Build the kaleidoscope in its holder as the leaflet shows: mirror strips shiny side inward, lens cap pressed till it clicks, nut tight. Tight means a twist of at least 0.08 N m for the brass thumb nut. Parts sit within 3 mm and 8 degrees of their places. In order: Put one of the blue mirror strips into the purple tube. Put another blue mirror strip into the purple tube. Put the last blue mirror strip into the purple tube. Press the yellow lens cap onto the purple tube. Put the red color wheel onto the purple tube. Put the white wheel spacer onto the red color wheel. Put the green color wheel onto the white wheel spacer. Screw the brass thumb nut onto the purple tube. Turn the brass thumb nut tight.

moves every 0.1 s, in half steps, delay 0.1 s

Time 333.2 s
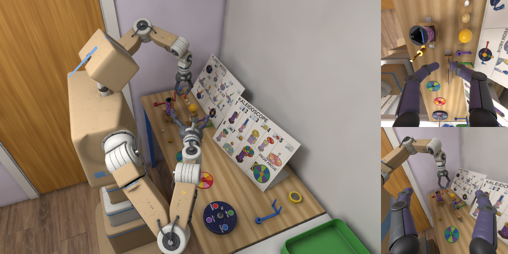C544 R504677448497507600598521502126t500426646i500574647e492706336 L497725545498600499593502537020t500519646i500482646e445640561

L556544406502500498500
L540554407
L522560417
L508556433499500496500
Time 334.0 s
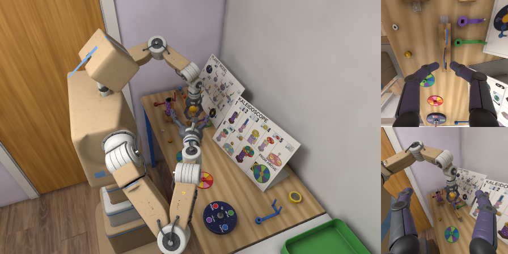C544 R504677447497507600598521502126t500426646i500574647e492706336 L509744518500600500593500537020t500519646i500482646e463652540

L496518501
L496510501
L496504501
hold
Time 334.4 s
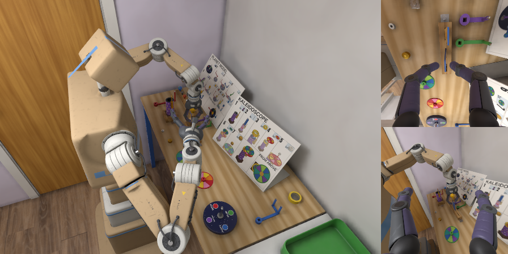C544 R504677447497507600598521502126t500426646i500574647e492706336 L509748518500600500593500537020t500519646i500482646e464655541

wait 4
L496498503
hold
hold
hold
L496496501t500495500i500504500
hold
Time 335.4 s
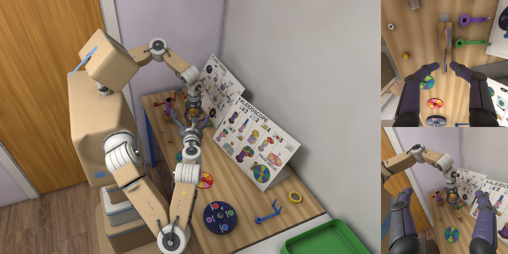C544 R504677447497507600598521502126t500426646i500574647e492706336 L509748518500600500593500537020t500519646i500482646e464655541

Lt500495500
Lt500495500i500504500
Lt500495500i500504500
Lt500495500i500504500
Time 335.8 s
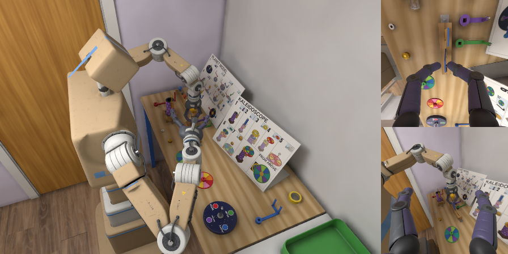C544 R504677447497507600598521502126t500426646i500574647e492706336 L509748518500600500593500537009t500512646i500486646e464655541

Lt500495500i500504500
Lt500495500i500504500
Lt500498500i500504500
Li500501500
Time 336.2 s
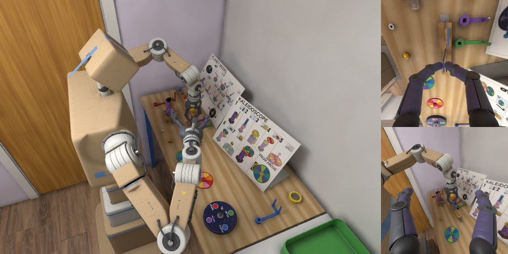C544 R504677447497507600598521502126t500426646i500574647e492706336 L509748518500600500593500537001t500507646i500490647e464655541

Lt500495497i500507497
Lt500489495i500514494
Lt500486493i500518491
hold
L496494501i500518491
L496488501
L496478501
L496466501
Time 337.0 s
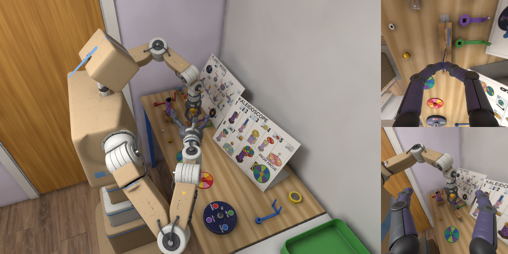C544 R504677447497507600598521502126t500426646i500574647e492706336 L509747518500600500593500537000t500506646i500492646e464654541

L498456502
L498454502
L496460501
L496472501
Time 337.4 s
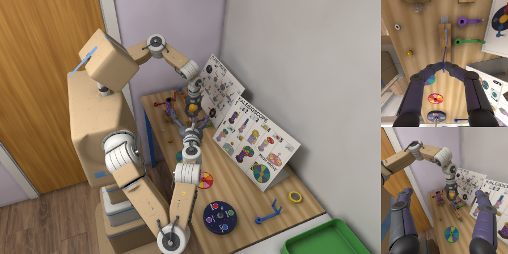C544 R504677447497507600598521502126t500426646i500574647e492706336 L509740518500600500593500537000t500506646i500492646e462650541

L496482501
hold
hold
hold
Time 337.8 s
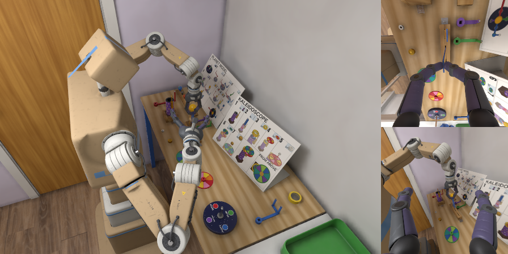C544 R504677447497507600598521502126t500426646i500574647e492706336 L509736518500600500593500537000t500506646i500492646e462648541

L496480503500502500500
L497460505500506500500
L496436511500514500500
L496422521500524502500
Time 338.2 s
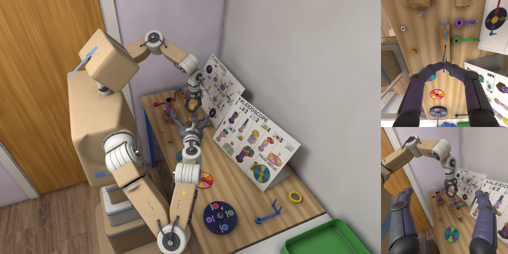C544 R504677447497507600598521502126t500426646i500574647e492706336 L509731518500600500594500534000t500506646i500492646e461645540

L491412538498534502500
L483408554499544504500
L474420568499548504500
L463430578501552504500
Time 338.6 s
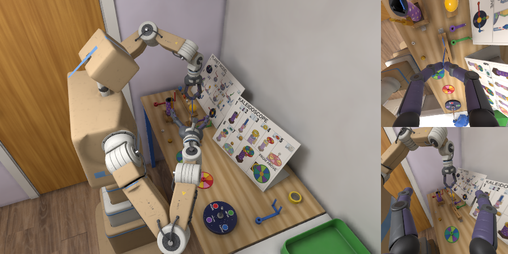C544 R504677447497507600598521502126t500426646i500574647e492706336 L507713527498600499600502509000t500506646i500492646e455635540

L448444583500554502500
L436460583501554504500
L421478579501554504500
L415492570503550504500e431474547
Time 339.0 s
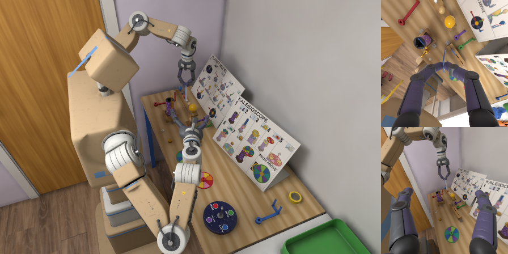C544 R504677448497507600598521502126t500426646i500574647e492706336 L497703544497600501596503472000t500506646i500492646e445626547

L409506557503546504500e428480550
L414516540503538504500e435492546
L427524523500530502500e449504542
L441528513500522502500e464514539
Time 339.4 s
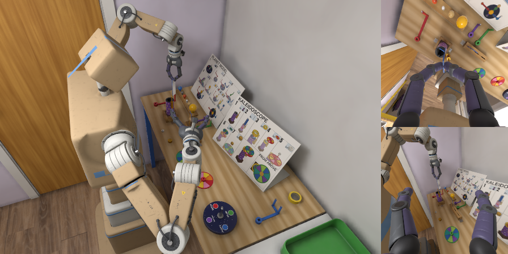C544 R504677448497507600598521502126t500426646i500574647e491706336 L479705554496600503583505444000t500506646i500492646e430622558

L460526505e483520531
L476522500e496520523
L489512498
L496504499
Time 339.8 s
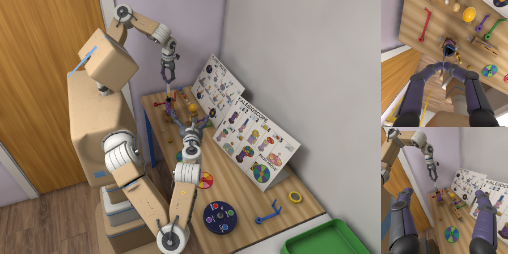C544 R504677448497507600598521502126t500426646i500574647e492706336 L473711555495600503579506438000t500506646i500492646e424625565

hold
hold
L496504499
L496510499
L496510499
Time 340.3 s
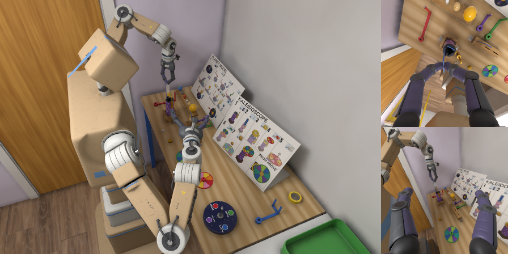C544 R504677448497507600598521502126t500426646i500574647e492706336 L472712555495600503579506439000t500506646i500492646e424626565

L498508500
L498506498
L498506498
L498508500
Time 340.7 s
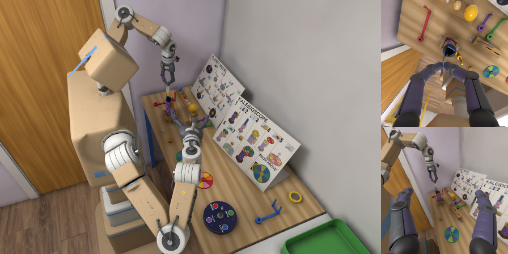C544 R504677448497507600598521502126t500426646i500574647e492706336 L472714555495600503579506439000t500506646i500492646e425627566

L498508500
hold
L496500499
hold
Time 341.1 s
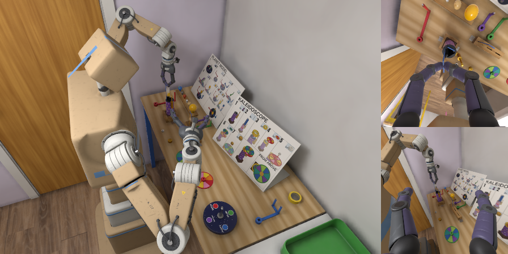C544 R504677448497507600598521502126t500426646i500574647e492706336 L472716555495600503579506439000t500506646i500492646e425628567

L498498500
hold
hold
hold
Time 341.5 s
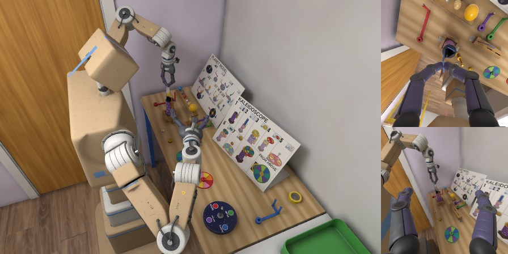C544 R504677448497507600598521502126t500426646i500574647e492706336 L472716555495600503579506439000t500506646i500492646e425628567

hold
hold
L498498498
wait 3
L498520498
L498542498e515530516
L496560501e519546525
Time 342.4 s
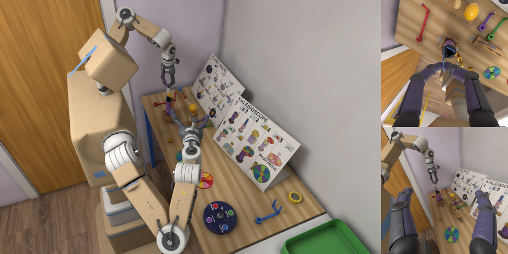C544 R504677447497507600598521502126t500426646i500574647e492706336 L472719555495600504579506439000t500506646i500492646e426629567

L498564502
L498564500
L496562499e520550519
L496548499e513546518
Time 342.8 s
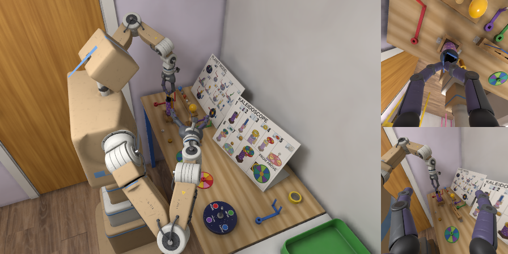C544 R504677448497507600598521502126t500426646i500574647e492706336 L472732555495600503579506439000t500506646i500492646e430637571

L498538500e510532512
L498518500
hold
hold
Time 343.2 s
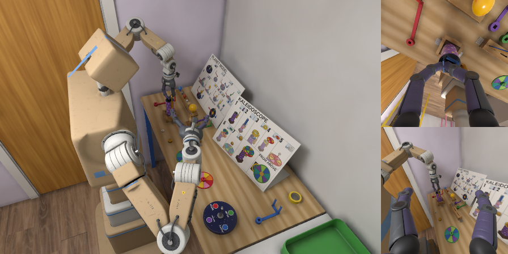C544 R504677448497507600598521502126t500426646i500574647e492706336 L472739555495600504579506439000t500506646i500492646e432644573

hold
Lt500491496i500514493
L498496500t500497499i500505498
L498492500t500501500i500499500
L498486498t500503500i500497500
L498482498t500505500i500495500
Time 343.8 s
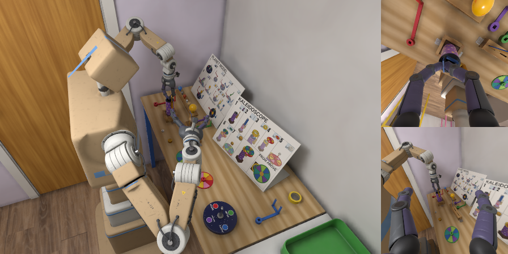C544 R504677448497507600598521502126t500426646i500574647e492706336 L472738555495600503579506439000t500507646i500490646e432644573

L500480500t500513500i500489500
L513478502500498500500t500511500i500492500
L529478503500492498500t500507500i500496500
L557486500500472498500
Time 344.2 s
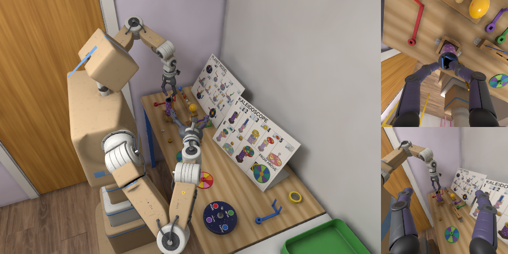C544 R504677448497507600598521502126t500426646i500574647e492706336 L474734555495600503579506439021t500519646i500481646e432642573

L580496492498448498500
L595508473499428496500
L599516454499414494500
L586524434501410494500
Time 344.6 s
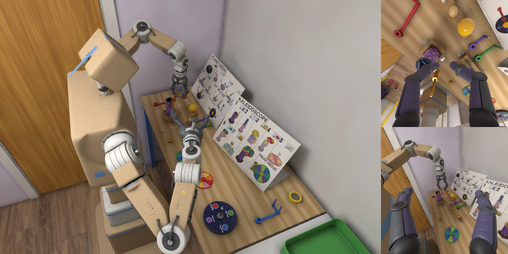C544 R504677448497507600598521502126t500426646i500574647e492706336 L491735552496600501597504475021t500519646i500482646e442644566

L569526422501416494500
L547528422503432493500
L526528432501450494500
L510526452501470496500
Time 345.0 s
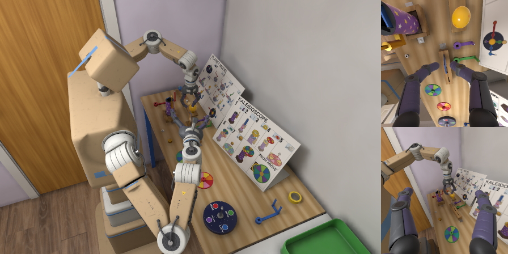C544 R504677447497507600598521502126t500426646i500574647e492706336 L504740537499600500596501528021t500519646i500482646e456652555

L501524471500488498500
L498522488
L497520496
L496516501
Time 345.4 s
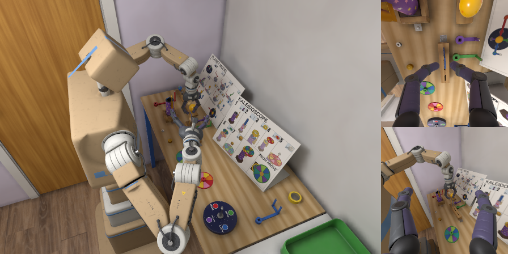C544 R504677447497507600598521502126t500426646i500574647e492706336 L505746531500600500593500537021t500519646i500482646e459656552

L496510501
L498504502
hold
hold
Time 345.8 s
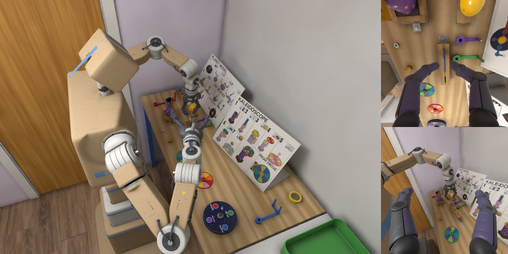C544 R504677447497507600598521502126t500426646i500574647e492706336 L505748531500600500593500537021t500519646i500482646e459658552

hold
Lt500495500i500504501
hold
Lt500495500i500504500
L496498501t500495500i500506500
Lt500495500i500506500
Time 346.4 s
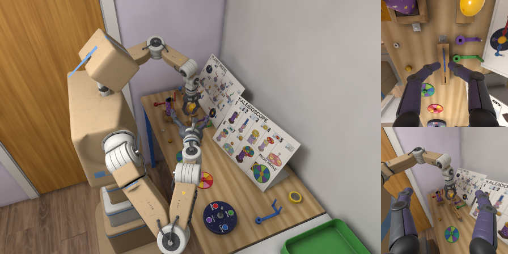C544 R504677447497507600598521502126t500426646i500574647e492706336 L505748531500600500593500537013t500515646i500485647e459658552

Lt500495500
Lt500495500i500506500
Lt500495500i500506500
L496494501t500497498i500506497
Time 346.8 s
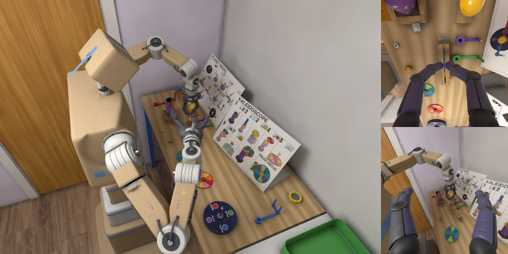C544 R504677447497507600598521502126t500426646i500574647e492706336 L505748531500600500593500537002t500509646i500491647e459658552

L496488501t500493496i500513493
L498478500t500488493i500519489
L498466500
L496456501t500487494
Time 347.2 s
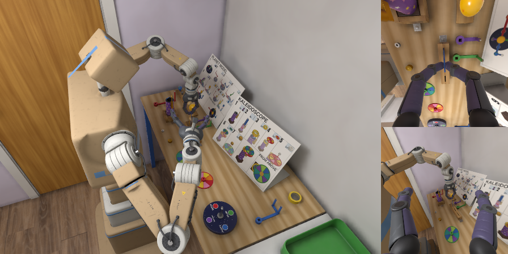C544 R504677447497507600598521502126t500426646i500574647e492706336 L505746531500600500593500537000t500508646i500493646e459657552

L496454501t500488494e494466491
L496462501e496464487
L496472501e496472489
L496484501e501488492
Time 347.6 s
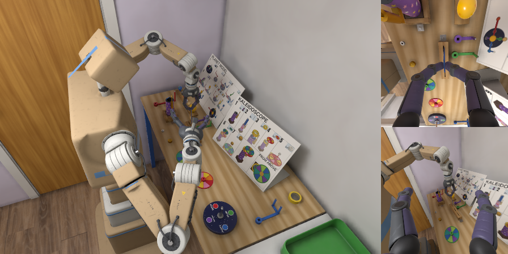C544 R504677447497507600598521502126t500426646i500574647e492706336 L505738531500600500593500537000t500507645i500493646e458650551

Le503496493
L498496502
hold
hold
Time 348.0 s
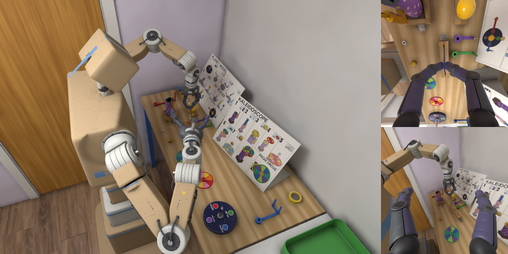C544 R504677447497507600598521502126t500426646i500574647e492706336 L505736531500600500593500537000t500507645i500493646e457648550

L496498501
L496496501
L497482505500504500500
L496464511500514500500
L490450524500538500500
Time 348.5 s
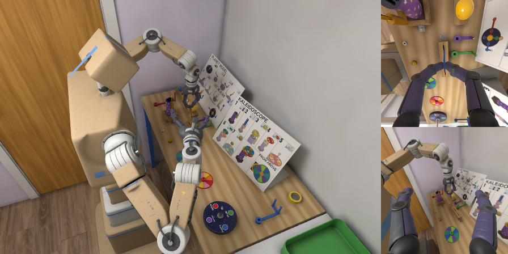C544 R504677447497507600598521502126t500426646i500574647e492706336 L505733532500600500594500533000t500507645i500493646e456646550

L484442537500566500500
L476442549500590500500
L468444557500606500500
L455450557500614502500
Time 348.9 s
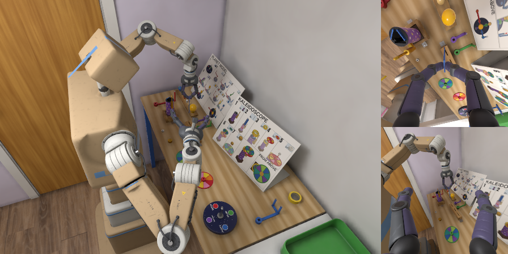C544 R504677447497507600598521502126t500426646i500574647e492706336 L502723540500600500599500485000t500507645i500493646e451639552

L446456552500618502500
L439460544500620502500
L435462534500614502500e444472526
L431466523500604502500e445484532
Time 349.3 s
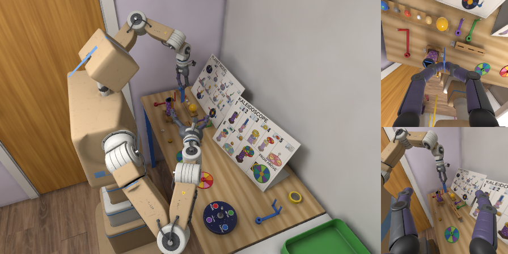C544 R504677448497507600598521502126t500426646i500574647e491706336 L492714550500600500556500417000t500507645i500493646e440630557

L431472512500596502500
L435482502500578502500
L440490493500562502500
L453502490498536502500
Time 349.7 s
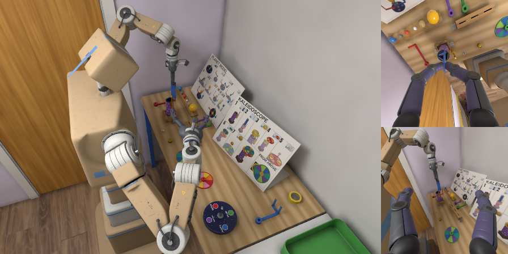C544 R504677448497507600598521502126t500426646i500574647e491706336 L479710552500600501497501400000t500507645i500493646e427626564

L470510489
L487508494
L495502497
hold
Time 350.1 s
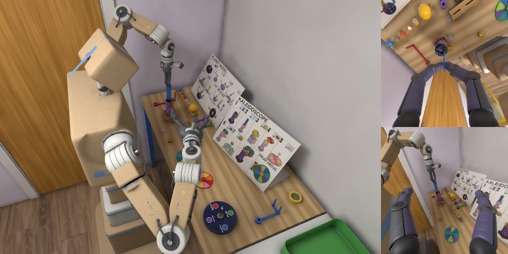C544 R504677448497507600598521502126t500426646i500574647e492706336 L474711550500600500486500401000t500507645i500493646e423626566

L498498498500500500500
hold
L496506499502500500500
L496512499
L496512499502500498500
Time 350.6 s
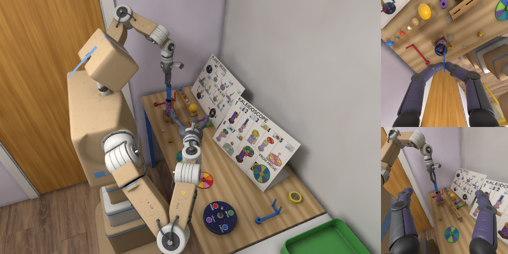C544 R504677448497507600598521502126t500426646i500574647e492706336 L474712550499600501486500401000t500507645i500493646e423626566

L496508501
L496506501
L498506500
L498508498
